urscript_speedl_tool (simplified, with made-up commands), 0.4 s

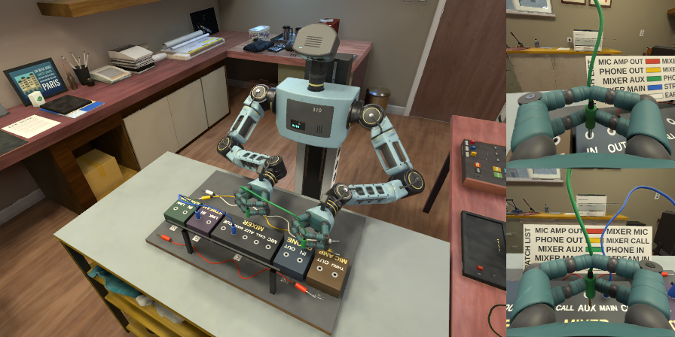R -52 619 594, -48 8 -87, -88 -3 48, 0, tips 19 -4 107, 19 6 107, -19 11 107, -19 -12 107. L 105 631 483, -63 3 -77, -78 -2 63, 0, tips 19 4 107, 19 -6 107, -19 -12 107, -19 12 107. Base. Camera 777, -3 61 79, 100 4 0

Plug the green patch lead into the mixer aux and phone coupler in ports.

right: speedl(in_tool([-0.029, -0.006, 0.053, -0.01, 0.03, 0.01]), a=5)
right: rq_move(255)
right: set_thumb([0.000, 0.000, 0.000])
right: set_index([0.000, 0.000, 0.000])
right: set_middle([0.000, 0.000, 0.000])
right: set_ring([0.000, 0.000, 0.000])
left: speedl(in_tool([-0.012, -0.001, 0.017, 0.01, 0.00, 0.00]), a=5)
left: rq_move(255)
left: set_thumb([0.000, 0.000, 0.000])
left: set_index([0.000, 0.000, 0.000])
left: set_middle([0.000, 0.000, 0.000])
left: set_ring([0.000, 0.000, 0.000])
set_base([0.000, 0.000, 0.000])
